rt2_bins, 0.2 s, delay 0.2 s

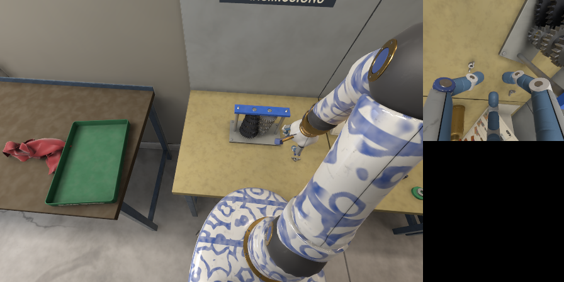R 426 -98 804, 29 -7 -95, 95 -6 30, 34, tips 0 -26 146, 21 12 146, -21 12 146. Base. Camera 6 159 1453, 50 6 -86, 12 -99 0

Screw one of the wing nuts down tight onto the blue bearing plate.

0 123 121 110 136 154 126 186 128 128 128 128 128 128 128 128 128 128 128 128
